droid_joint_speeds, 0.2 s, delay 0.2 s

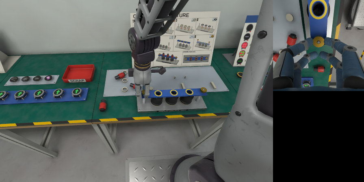R joints -21 16 133 0 32 -159, 650 140 107, 0 0 -100, -100 -1 0, 23, tips 19 -19 146, 18 20 146, -18 9 143, -18 -9 143. Torso joints 384. Base. Head -4 51. Camera 298 185 546, 63 -4 -78, -7 -100 0

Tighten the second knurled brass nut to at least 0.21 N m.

[0.09, 0.03, -0.05, 0.00, 0.02, 2.13, 0.94, 0.000, 0.000, 0.000, 0.000, 0.000, 0.000, 0.000, 0.000, 0.000, 0.000, 0.000, 0.000, 0.000, 0.000, 0.000, 0.00, 0.00, 0.00]
